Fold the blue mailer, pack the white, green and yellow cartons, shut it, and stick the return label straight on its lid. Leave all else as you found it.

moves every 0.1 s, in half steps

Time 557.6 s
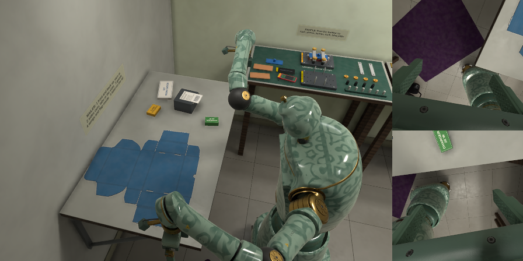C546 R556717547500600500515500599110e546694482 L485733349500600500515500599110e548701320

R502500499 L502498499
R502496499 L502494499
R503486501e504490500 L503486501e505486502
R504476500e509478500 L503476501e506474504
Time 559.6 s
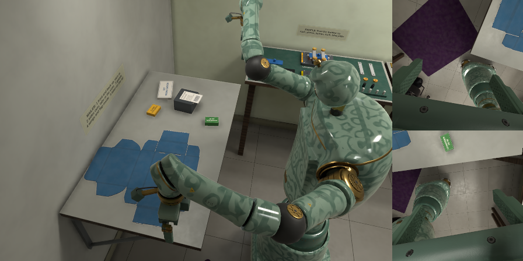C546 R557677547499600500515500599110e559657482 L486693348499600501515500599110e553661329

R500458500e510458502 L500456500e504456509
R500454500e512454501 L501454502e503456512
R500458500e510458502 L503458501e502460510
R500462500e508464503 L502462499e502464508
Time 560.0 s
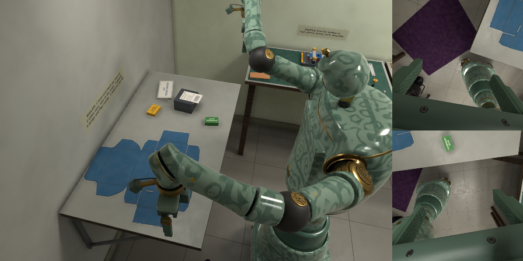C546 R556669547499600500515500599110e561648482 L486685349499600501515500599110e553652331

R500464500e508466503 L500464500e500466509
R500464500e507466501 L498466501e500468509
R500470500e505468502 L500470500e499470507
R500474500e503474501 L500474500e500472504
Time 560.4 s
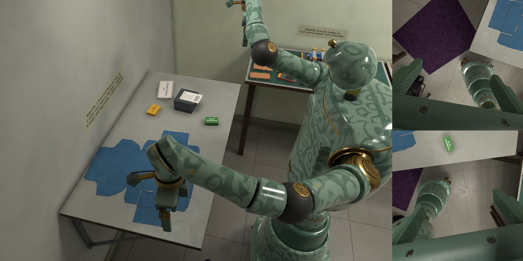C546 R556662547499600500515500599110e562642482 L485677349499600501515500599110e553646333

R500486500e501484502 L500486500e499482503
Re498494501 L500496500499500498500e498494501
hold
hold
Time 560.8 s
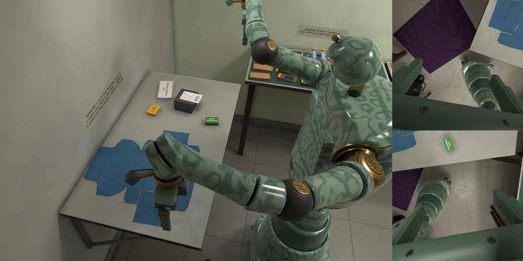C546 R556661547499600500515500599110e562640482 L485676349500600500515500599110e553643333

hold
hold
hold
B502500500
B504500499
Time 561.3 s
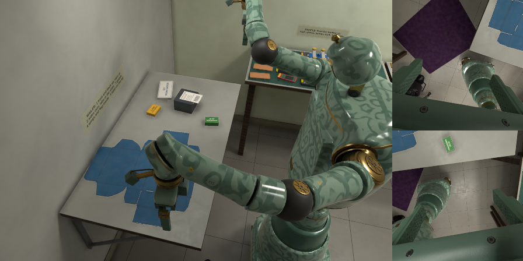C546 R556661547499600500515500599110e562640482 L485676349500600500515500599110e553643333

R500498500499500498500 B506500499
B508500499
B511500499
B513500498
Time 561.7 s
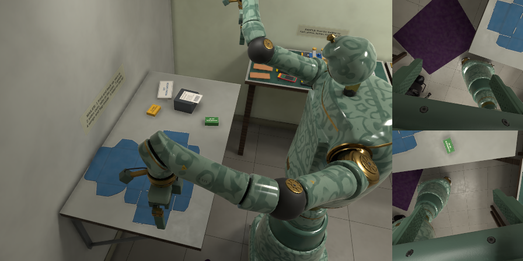C546 R552661547500600500516500599110e559639483 L481676350500600500515500599110e549643334

B515500498
B517500497
B519500497
B520499497
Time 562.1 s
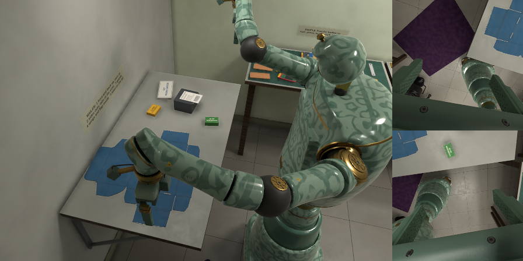C546 R546661549500600500516500599110e552639485 L473676352500600500516500599110e541643336

B521499497
B523500497
B525500496
B526500496
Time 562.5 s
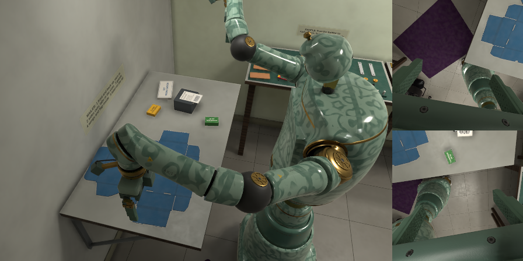C546 R537661552500600500518500598110e544639487 L463676355500600500517500599110e531643338

B527500496
B527500496
B528499496
B528499496
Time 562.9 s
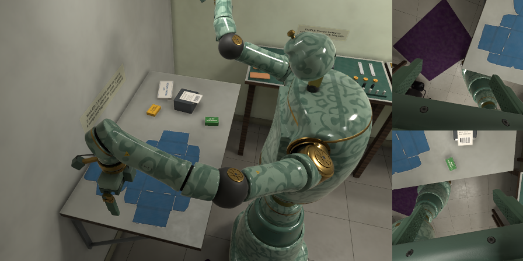C546 R527661555500600500519500598110e533639490 L450676359500600500518500598110e519643341

B528500496
B528500496
B528500496
B528500496
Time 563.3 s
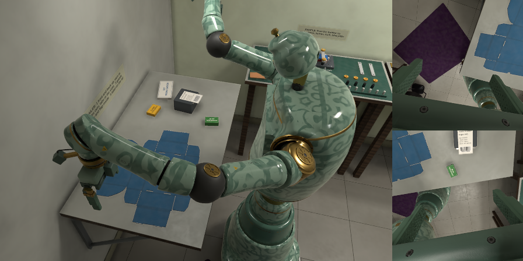C546 R517661558500600500520500598110e522639493 L438676363500600500519500598110e506643344

R501500502 B527500496
B527501496
B527501496
L477520478502500499500 B525501497
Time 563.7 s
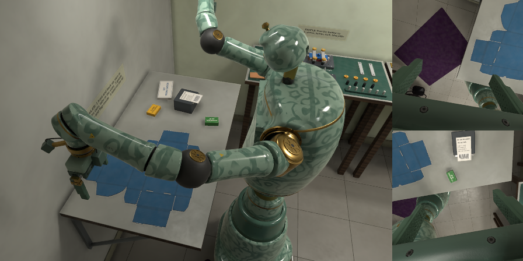C546 R510661563499600499521501598110e512640494 L429675369499600500520500598110e494644348

B523500497
L491504496 B521499497
B519498497
B516499497
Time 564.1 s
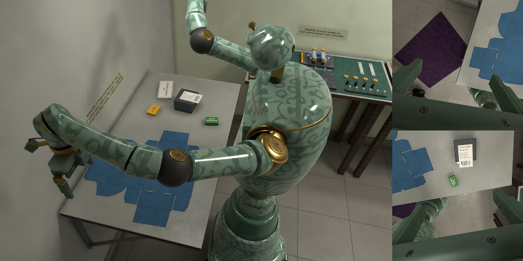C546 R502660564500600500522500598110e504640496 L420676371499600500521500598110e484645351

L488504495 B515499498
B513500498
B512500499
B509500499
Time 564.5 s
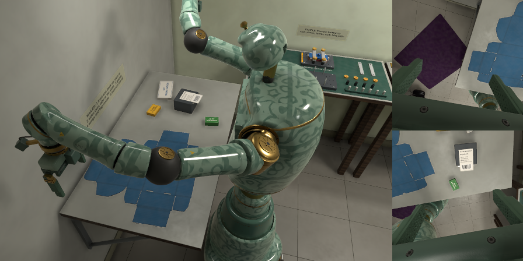C546 R496660565500600500522500598110e498640497 L413676373499600500522500598110e478645353

B507499499
B505500499
hold
hold
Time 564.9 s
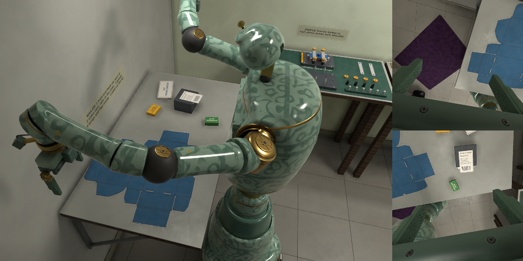C546 R495660566500600500522500597110e496640498 L411676373499600500522500598110e475645354

hold
hold
hold
hold
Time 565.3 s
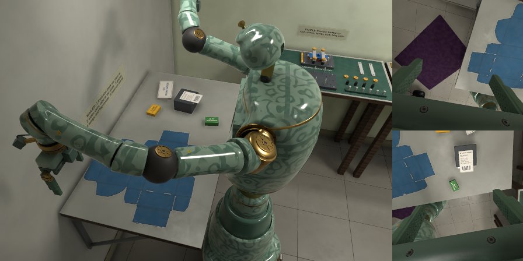C546 R495660566500600500522500597110e496640498 L411676373499600500522500598110e475645354

hold
L492502498
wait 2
R496502497 L492504498
E508510
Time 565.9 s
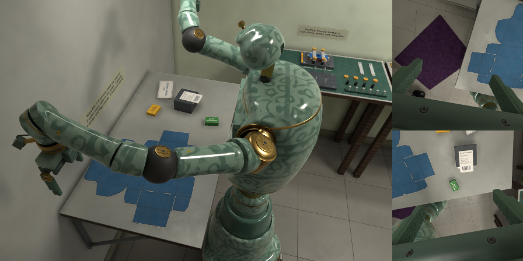C546 R495660566500600500522500597110e496640498 L411676373499600500522500598110e475645354

E528534
E551561
E564577
E557569
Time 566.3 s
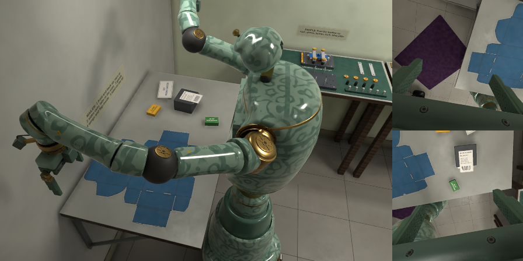C546 R495660566500600500522500597110e496640498 L411676373499600500522500598110e475645353

hold
hold
hold
hold
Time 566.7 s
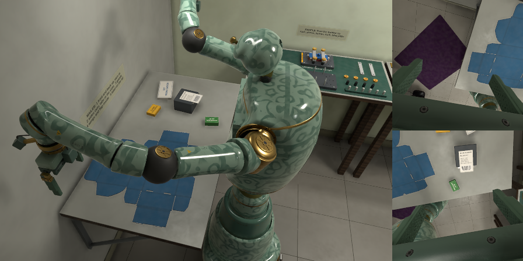C546 R495660566500600500522500597110e496640498 L411676373499600500522500598110e475645353

hold
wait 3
L492510500
L493524506499502496500
L492544512497504495500
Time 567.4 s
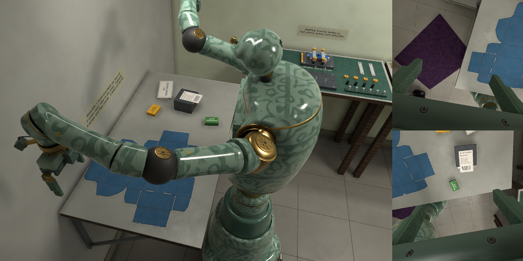C546 R495660566500600500522500597110e496640498 L411679374501600499523500597110e475646353

L494562518496504493500e493524495
L497578523496506493500e490536492
L502592526496506491500e490546492
L507604529496508491500e490552492
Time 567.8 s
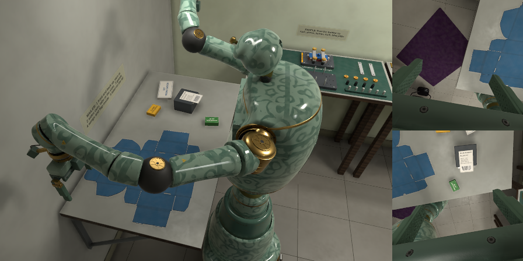C546 R495660566500600500522500597110e496640498 L412695380507600496527502596110e473655353

L513616532496508491500e494562491
L520624534496508491500e498572490
L528624535498506492500e502576489
L536626531499506494500e509586486
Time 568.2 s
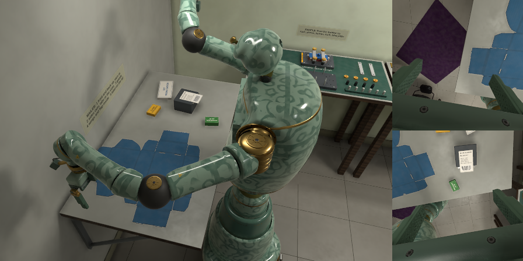C546 R495660566500600500522500597110e496640498 L418720387512599492532503595110e471671352

L541624528502504498500e514586482
L546620524e522584481
L552612521504500499500e531584481
L555602516504498501500e537582481
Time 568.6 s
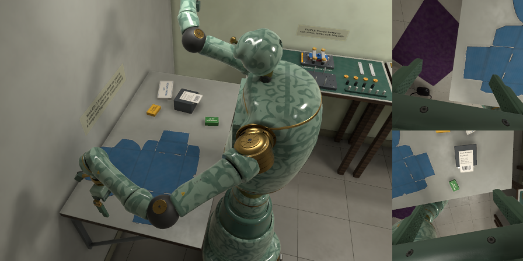C546 R495660566500600499522501597110e496640498 L429743392512599494533502594110e476690348

L554592511505496503500e542576478
L552582505505494505500e546570477
L551572501506492507500e550562476
L548560495504490507500e550554478
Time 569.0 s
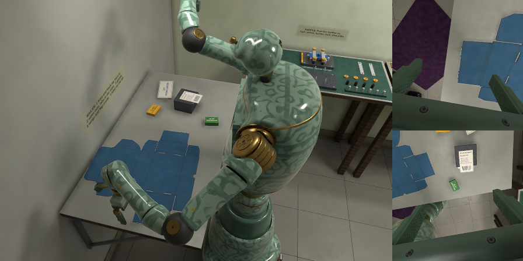C546 R495660566500600499522501597110e496640498 L441759393508600498528500596110e486706343

L543552492504490507500e551546480
L539544489501490506500e547538483
L532536487501490506500e544530484
L528528486501490506500e538524485
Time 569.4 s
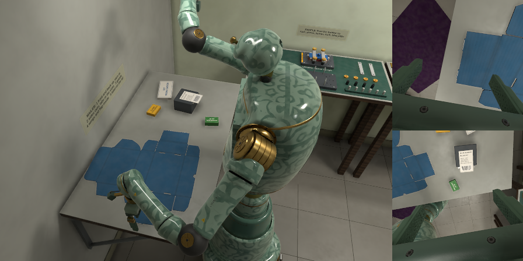C546 R495660566500600499522501597110e496640498 L449766391503600500521500598110e497715339

L522522487501492506500e532518487
L514516491501494504500e523512491
L508512492500496502500e513506495
L503508493
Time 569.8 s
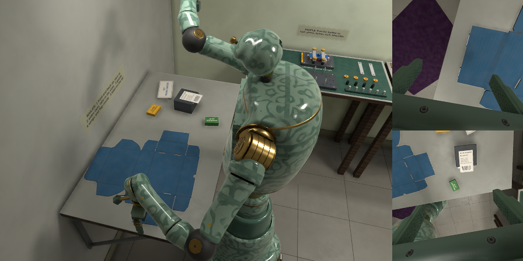C546 R495660566500600500522500597110e496640498 L453768390500600500517500599110e503718337

hold
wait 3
L496506499
L493510497
hold
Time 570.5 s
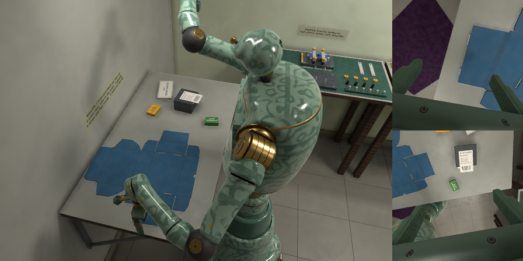C546 R495660566500600500522500597110e496640498 L453768389500600500517500599110e503718337

hold
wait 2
R500502500502500498500
R506506507503500497500
R516508515505502493500
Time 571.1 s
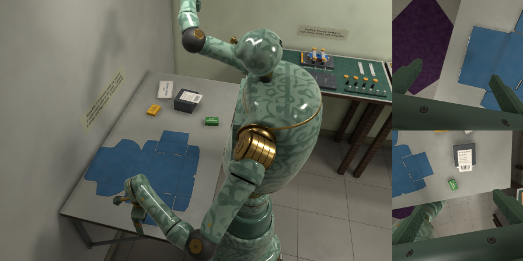C546 R496661566501600501522499597110e496641498 L452769389500600500517500599110e503718337

R524512525508504490500
R534512533511504487500
R543512537514504482500e488532548
R554510541518504478500e489536550
